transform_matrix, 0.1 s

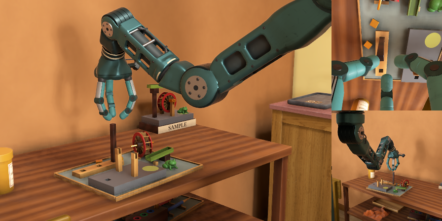R 571 265 153, -1 -1 -100, -99 12 1, 26, tips 0 -21 153, 18 11 152, -18 11 152. Camera -563 690 412, 87 -44 -21, -45 -89 0
matrix: -0.116 -0.993 -0.014 0.571 -0.993 0.116 -0.007 0.265 0.009 0.013 -1.000 0.153; gripper: 0.026; thumb: 0.000 -0.021 0.153; index: 0.018 0.011 0.152; middle: -0.018 0.011 0.152

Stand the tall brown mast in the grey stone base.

matrix: -0.125 -0.992 -0.002 0.582 -0.992 0.125 -0.003 0.264 0.004 0.002 -1.000 0.145; middle: -0.019 0.011 0.152
